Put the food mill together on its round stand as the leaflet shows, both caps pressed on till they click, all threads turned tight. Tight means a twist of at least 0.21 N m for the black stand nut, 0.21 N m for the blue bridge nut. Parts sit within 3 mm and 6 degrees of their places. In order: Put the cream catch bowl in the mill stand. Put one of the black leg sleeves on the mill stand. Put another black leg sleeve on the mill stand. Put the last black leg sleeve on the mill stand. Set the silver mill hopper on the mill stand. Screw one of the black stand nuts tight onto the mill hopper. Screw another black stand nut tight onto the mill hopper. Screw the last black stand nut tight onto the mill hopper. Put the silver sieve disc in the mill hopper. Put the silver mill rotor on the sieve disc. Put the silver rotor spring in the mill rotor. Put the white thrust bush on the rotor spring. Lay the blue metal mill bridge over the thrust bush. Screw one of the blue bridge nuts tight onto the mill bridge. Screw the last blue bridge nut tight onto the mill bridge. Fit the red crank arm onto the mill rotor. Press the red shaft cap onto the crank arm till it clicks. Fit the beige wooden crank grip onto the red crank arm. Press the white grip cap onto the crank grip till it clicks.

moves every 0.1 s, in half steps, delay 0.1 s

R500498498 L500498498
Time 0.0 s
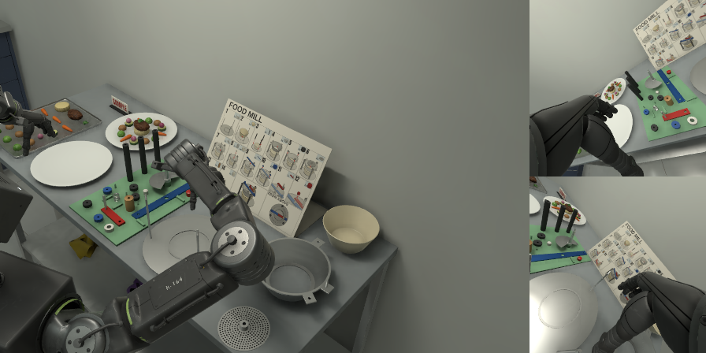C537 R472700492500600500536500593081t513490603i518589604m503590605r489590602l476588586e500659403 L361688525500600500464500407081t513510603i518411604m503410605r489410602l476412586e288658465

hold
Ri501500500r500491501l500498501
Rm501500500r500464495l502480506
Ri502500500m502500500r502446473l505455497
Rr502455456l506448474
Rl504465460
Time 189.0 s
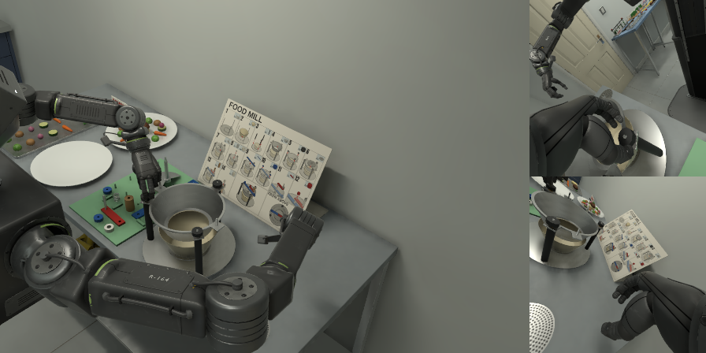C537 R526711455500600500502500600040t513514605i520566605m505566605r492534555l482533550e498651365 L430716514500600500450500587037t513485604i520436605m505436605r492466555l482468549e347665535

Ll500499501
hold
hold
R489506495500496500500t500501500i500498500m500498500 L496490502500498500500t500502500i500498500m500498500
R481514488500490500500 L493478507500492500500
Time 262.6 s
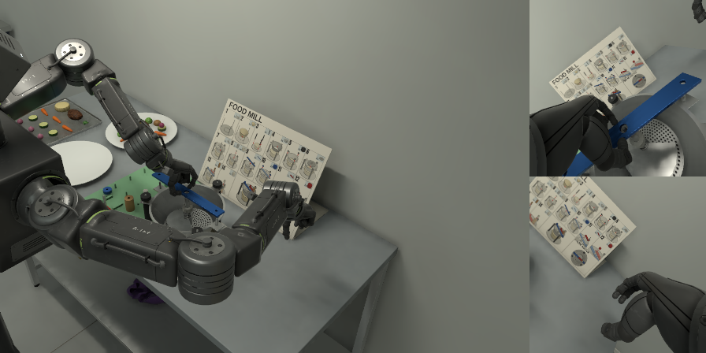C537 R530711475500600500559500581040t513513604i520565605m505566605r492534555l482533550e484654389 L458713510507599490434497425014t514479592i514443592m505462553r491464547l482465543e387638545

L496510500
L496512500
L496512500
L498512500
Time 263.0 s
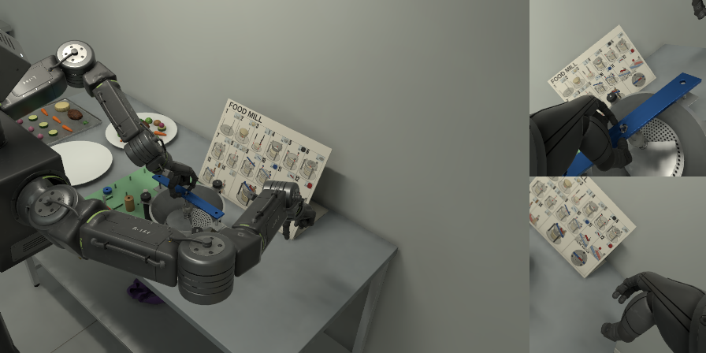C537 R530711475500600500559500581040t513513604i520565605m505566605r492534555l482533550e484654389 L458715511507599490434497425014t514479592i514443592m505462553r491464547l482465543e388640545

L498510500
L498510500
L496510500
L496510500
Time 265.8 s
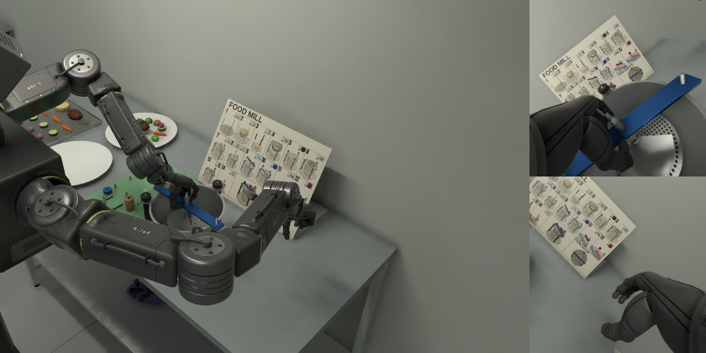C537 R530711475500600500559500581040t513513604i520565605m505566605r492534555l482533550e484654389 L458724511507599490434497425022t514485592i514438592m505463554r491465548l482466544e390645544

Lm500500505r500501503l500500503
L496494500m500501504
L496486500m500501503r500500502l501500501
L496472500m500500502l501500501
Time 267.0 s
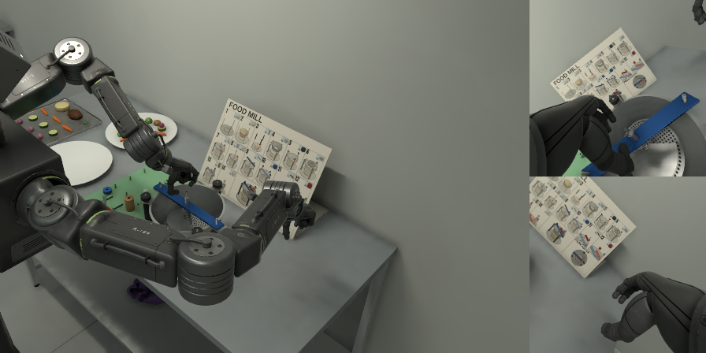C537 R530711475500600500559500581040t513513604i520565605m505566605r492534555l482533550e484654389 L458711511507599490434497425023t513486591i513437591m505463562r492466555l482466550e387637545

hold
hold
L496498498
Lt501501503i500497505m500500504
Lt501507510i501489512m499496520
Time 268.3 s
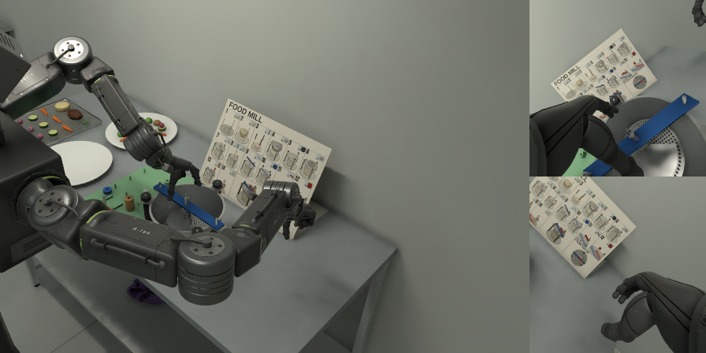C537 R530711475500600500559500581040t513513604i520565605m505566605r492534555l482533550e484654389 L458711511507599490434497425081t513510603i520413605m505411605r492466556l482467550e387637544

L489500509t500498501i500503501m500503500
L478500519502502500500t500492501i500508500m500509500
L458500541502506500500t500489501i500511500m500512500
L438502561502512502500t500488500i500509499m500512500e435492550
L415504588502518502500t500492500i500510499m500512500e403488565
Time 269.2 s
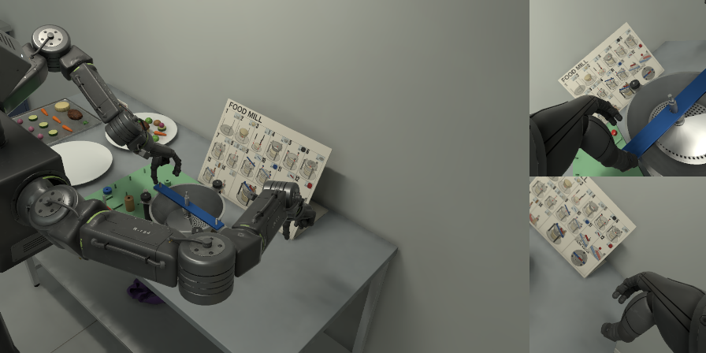C537 R530711475500600500559500581040t513513604i520565605m505566605r492534555l482533550e484654389 L439712532505600492424499435049t513495604i520433605m505434605r492466556l482467550e358635561

L373520627506534503500t501485499i499510499m500507498r500500498l500500499e308548544
L373524627506534503500t500497500i500501500m500501500r500500499l500500501e298578529
L374528629506534501500t500499500r500500501e305584506
L374534631506534501500t499501501r500500501l500500501e321580486
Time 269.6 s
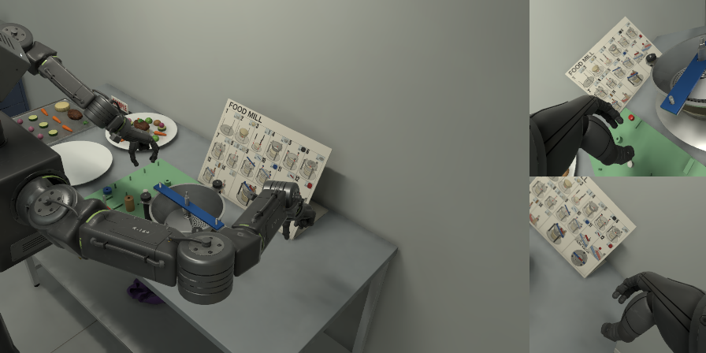C537 R530711475500600500559500581040t513513604i520565605m505566605r492534555l482533550e484654389 L419715552503600494413499451034t513485604i519438605m505438605r492466555l482467550e327644567

L374540631506534501500e346566471
L377548627508532501500t500498500e373560466
L381558622508532501500e404550467
L394568611508528501500
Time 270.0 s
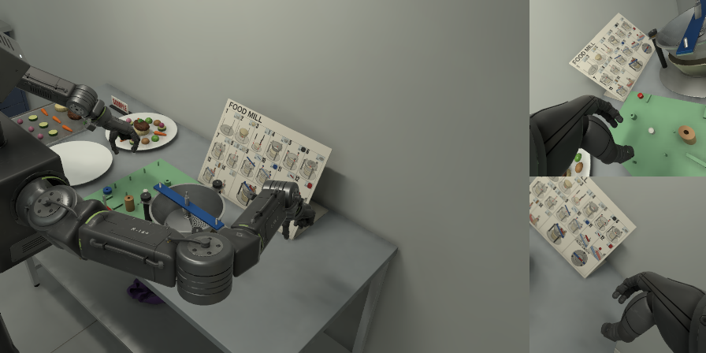C537 R530711475500600500559500581040t513513604i520565605m505566605r492534555l482533550e484654389 L399722573501600496405500467037t513485605i520436605m505436605r492466556l482467550e304654562

L408576595506524501500
L431578570506520501500
L453574548506516501500
L473560527
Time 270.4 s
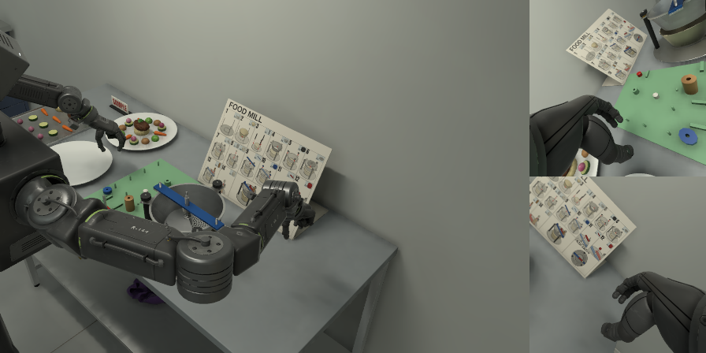C537 R530711475500600500559500581040t513513604i520565605m505566605r492534555l482533550e484654390 L386734588501600499402500480037t513485604i520436605m505436605r492466556l482467550e300659560

L485542512502506502500
L492524503502504502500
hold
hold
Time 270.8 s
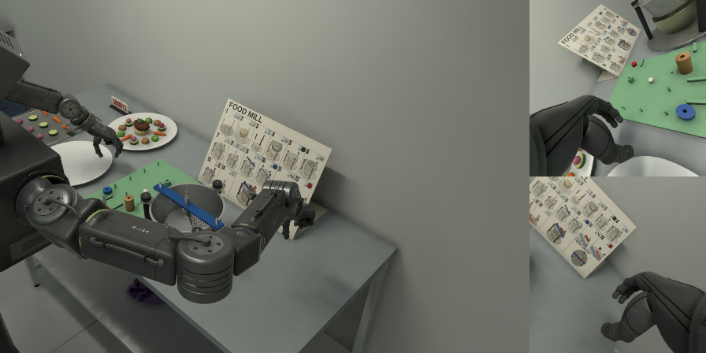C537 R530711475500600500559500581040t513513604i520565605m505566605r492534555l482533550e484654390 L383741590500600500401500484037t513485604i520436605m505436605r492466556l482467550e301661561

hold
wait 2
L500498498
L502498498
hold
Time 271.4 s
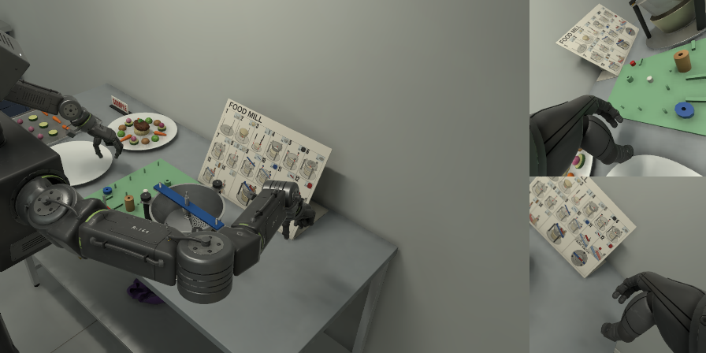C537 R530711475500600500559500581040t513513604i520565605m505566605r492534555l482533550e484654390 L383742590499600500401499484037t513485604i520436605m505436605r492466556l482467550e302661561

L502498498
hold
hold
hold
B497497500
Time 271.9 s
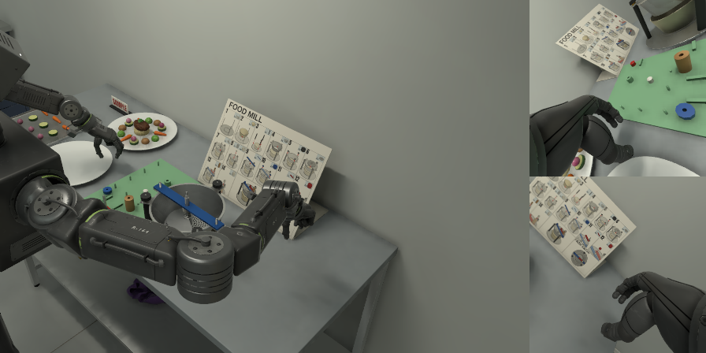C537 R530711475500600500559500581040t513513604i520565605m505566605r492534555l482533550e484654390 L384741590499600500401499484037t513485604i520436605m505436605r492466556l482467550e302661561

B489488500
B478475500
B469466500
B466462499
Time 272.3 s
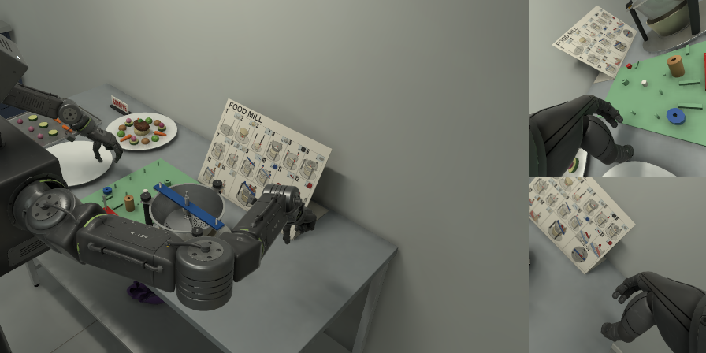C537 R531711465500600500559500581040t513513604i520565605m505566605r492534555l482533550e485654377 L384742580500600500401500484037t513485604i520436605m505436605r492466556l482467550e303661549

B469465499
B477474500
B488487500
hold
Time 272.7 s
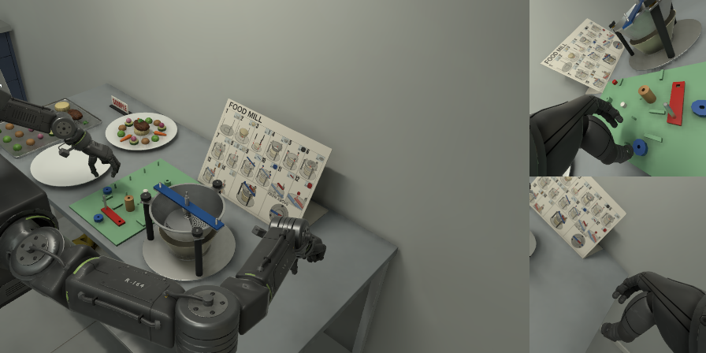C537 R533711446499600501559500581040t513513604i520565605m505566605r492534555l482533550e487653363 L387740561499600501401499485037t513485604i520436605m505436605r492466556l482467550e305661534

hold
hold
hold
hold
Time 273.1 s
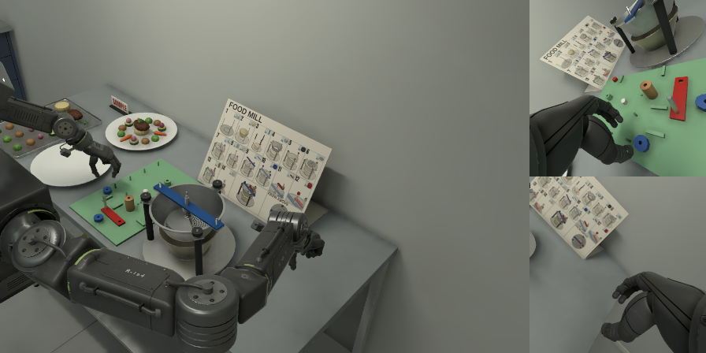C537 R533711450500600500559500581040t513513604i520565605m505566605r492534555l482533550e487654363 L387742565500600500401500485037t513485604i520436605m505436605r492466556l482467550e305661535

hold
hold
L498502502
hold
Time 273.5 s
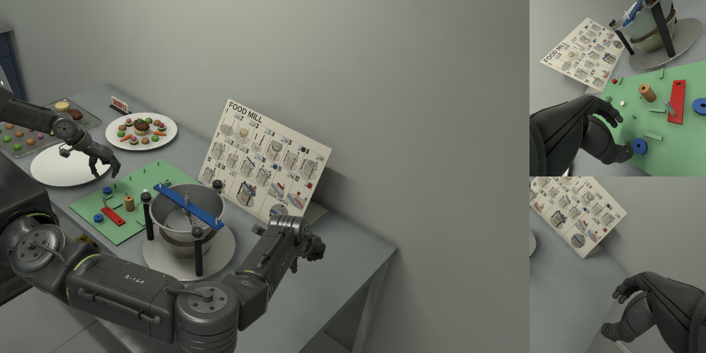C537 R533711448500600500559500581040t513513604i520565605m505566605r492534555l482533550e487654363 L387741564499600500401499485037t513485604i520436605m505436605r492466556l482467550e305661535

hold
hold
hold
hold
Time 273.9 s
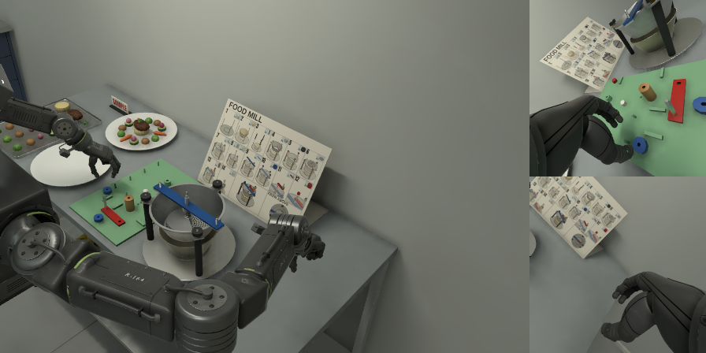C537 R533711448500600500559500581040t513513604i520565605m505566605r492534555l482533550e487654363 L387741564499600500401500485037t513485604i520436605m505436605r492466556l482467550e305661535

L498506500
L498514500
L496528502
L496538502
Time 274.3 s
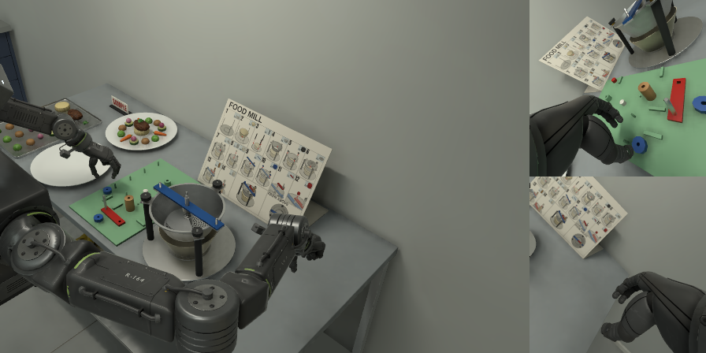C537 R533711448500600500559500581040t513513604i520565605m505566605r492534555l482533550e487654363 L387743564500600500401500485037t513485604i520436605m505436605r492466556l482467550e306662535

L494542503500500498500
L496538500
L496530500
L498522498
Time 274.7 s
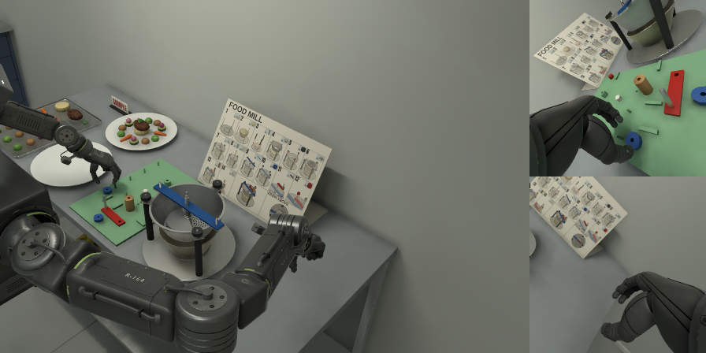C537 R533711448500600500559500581040t513513604i520565605m505566605r492534555l482533550e487654363 L386750565500600500401500485037t513485604i520436605m505436605r492466556l482467550e308665536

L498514498
hold
hold
L500500498
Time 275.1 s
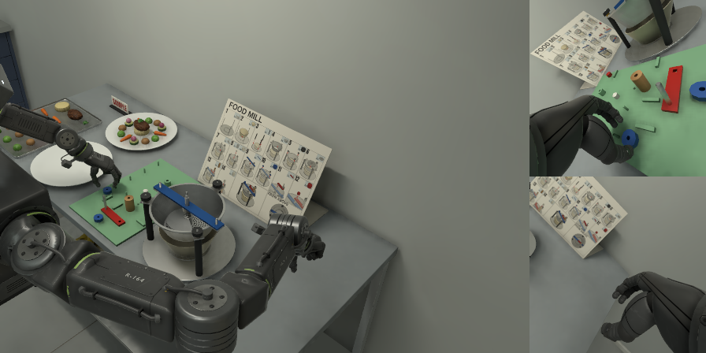C537 R533711448500600500559500581040t513513604i520565605m505566605r492534555l482533550e487654363 L386752565500600500401500485037t513485604i520436605m505436605r492466556l482467550e308666536

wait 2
L498506498
L498514498
L498524498
L500530498
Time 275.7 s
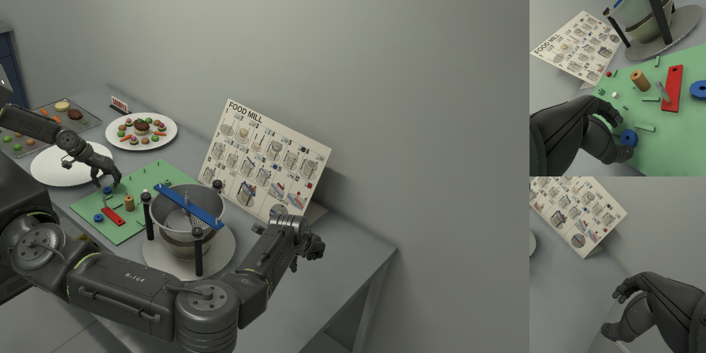C537 R533711448500600500559500581040t513513604i520565605m505566605r492534555l482533550e487654363 L386753565500600500401500484037t513485604i520436605m505436605r492466556l482467550e309667536

L500528498
L498522498
L498512500500500500500
L498506498
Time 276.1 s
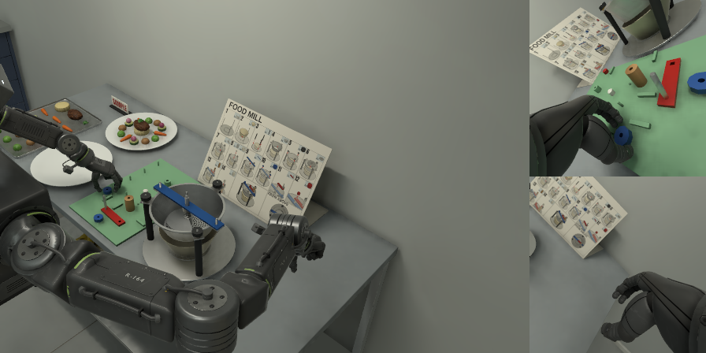C537 R533711448500600500559500581040t513513604i520565605m505566605r492534555l482533550e487654363 L386758564500600500401500485037t513485604i520436605m505436605r492466556l482467550e311669536

hold
hold
hold
Lt500495500i500504500m500505500
hold
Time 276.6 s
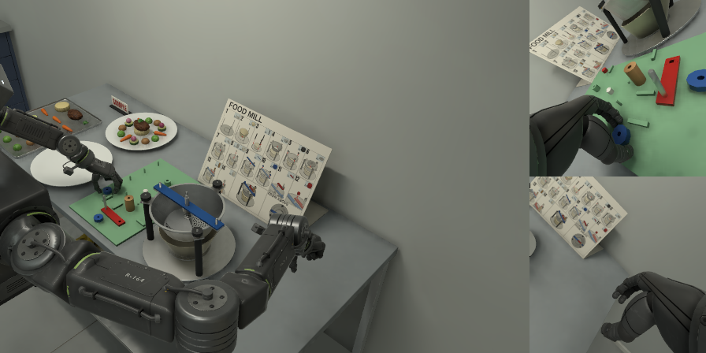C537 R533711448500600500559500581040t513513604i520565605m505566605r492534555l482533550e487654363 L386758564500600500401500485036t513484604i520436605m505436605r492466556l482467550e311669536

Li500504500m500505500
Lt500496500i500504500m500505500
Lt500496500i500504500m500505500
Lt500496500i500504500m500505500
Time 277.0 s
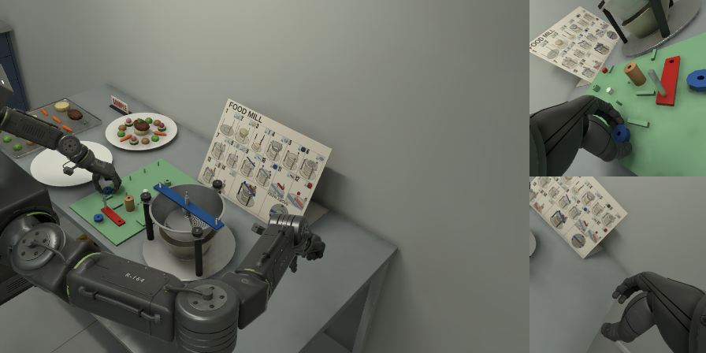C537 R533711448500600500559500581040t513513604i520565605m505566605r492534555l482533550e487654363 L386758564500600500401500485025t513480605i520442605m505443605r492466556l482467550e311669536

Lt500501500i500504500m500500499
Li500504501m500499500
Li500504500
Lt500496499i500500499m500501500
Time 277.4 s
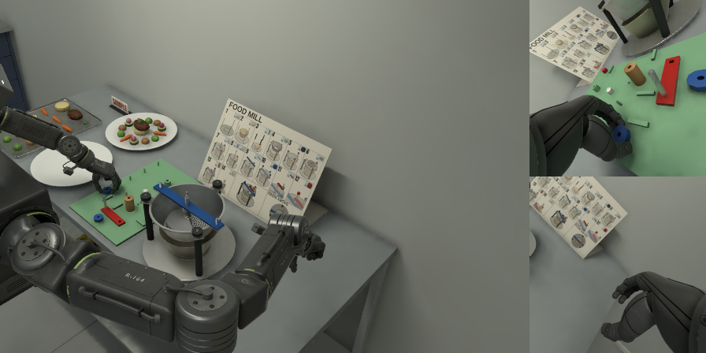C537 R533711448500600500559500581040t513513604i520565605m505566605r492534555l482533550e487654363 L386758564500600500401500485025t513481605i520446606m505442605r492466556l482467550e311669536

Lt500490498i500501499m500504499r500500498l500500498
Lt500492499
L500492498r500500497l501500498
L500480498t501494499i499504499m500504499l501500498
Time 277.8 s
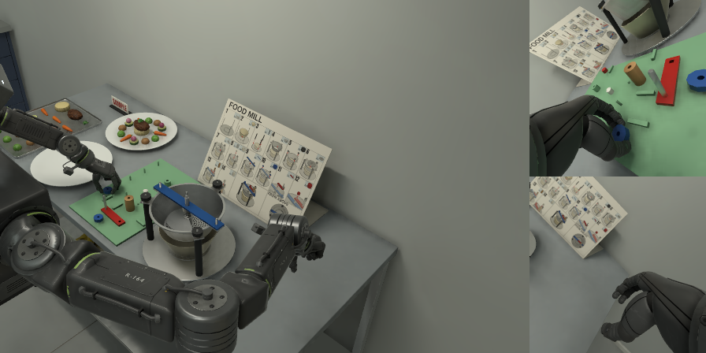C537 R533711448500600500559500581040t513513604i520565605m505566605r492534555l482533550e487654363 L386758564500600500401500485022t513478604i520445605m506443605r492466554l482467549e311669536

L508458497500498500500t501492498m500505498r500500498e500474504
L521434494500496500500r500500498l500500498e503462506
L551412484500492500500t500491498i500504499m499506498r500500498l500500498e509460507
L584396474500488500500i500505499r500500498e528460513
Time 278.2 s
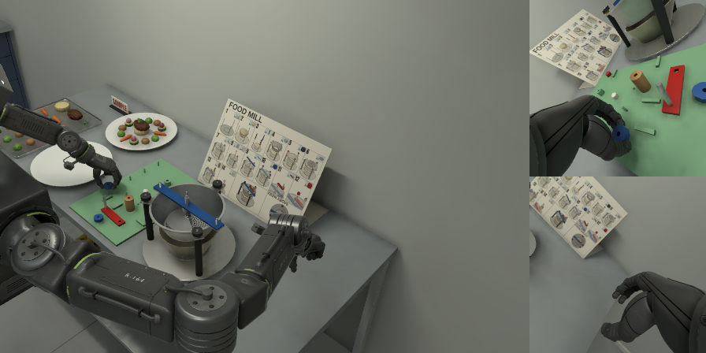C537 R533711448500600500559500581040t513513604i520565605m505566605r492534555l482533550e487654363 L390750564500600500401500483021t513478604i520445605m506443605r492467551l482467546e310664537

L615392465500484500500t500489497r500500498l501499498
L636396456500480500500t501488497i499505499m500506498r500500498
L647406451500478500500r500499498l500499498
L655414446500476500500m500507498
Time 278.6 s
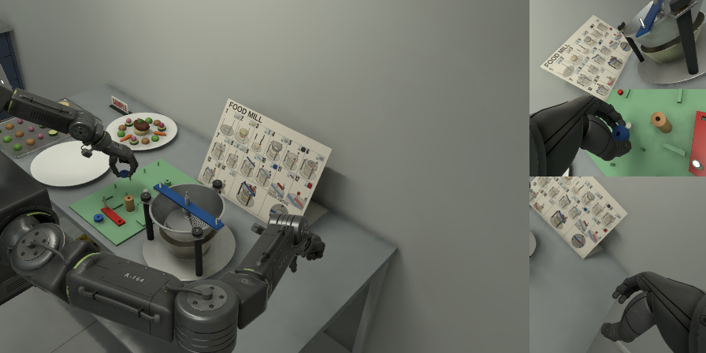C537 R533711448500600500559500581040t513513604i520565605m505566605r492534555l482533550e487654363 L406735559500600500403499475021t513478604i520446605m505443605r492467549l483466544e316659539

L658420442500476498500
L660426436500476498500e644474508
L659432432500476498500t500488497i499505498r500499499l500499499e655474497
L659436426500476498500e659476484
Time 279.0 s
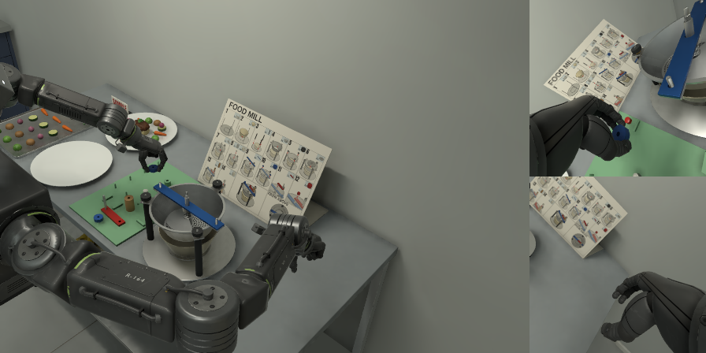C537 R533711448500600500559500581040t513513604i520565605m505566605r492534555l482533550e487654363 L432723550499600500407499463021t513478604i520446605m505444605r492466548l482466543e336655542

L658440422502474498500e662478470
L655446414502474498500e662478454
L652450406502476498500r499499499
L645456397500476498500
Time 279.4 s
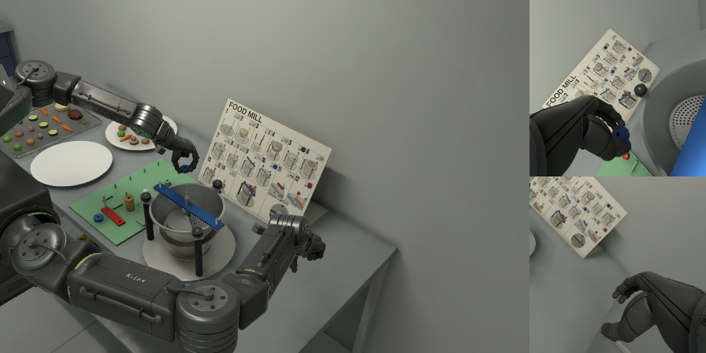C537 R533711448500600500559500581040t513513604i520565605m505566605r492534555l482533550e487654363 L461713536499600500414499449021t513478604i520446605m505444605r492465547l482465543e368650536

L636462386500478498500
L623470373500478498500e640494400
L595482362500480498500e618500402
L562494356500482498500e593518415
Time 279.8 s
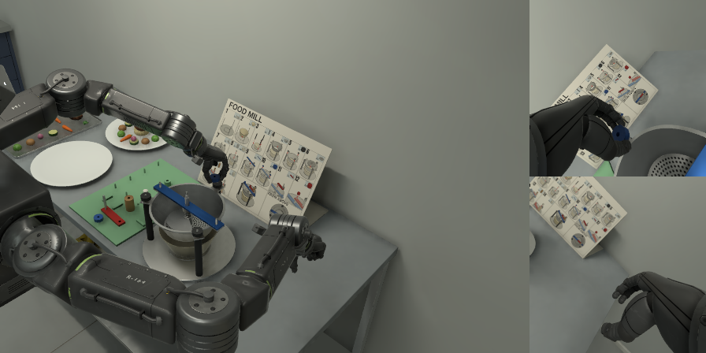C537 R533711448500600500559500581040t513513604i520565605m505566605r492534555l482533550e487654363 L482707516499600500421499439021t513478604i520446605m505444605r491464547l482465543e390649521

L525506362500484498500e565542438
L492514376500486498500e542540459
L473518402500490498500
L468518429500494500500
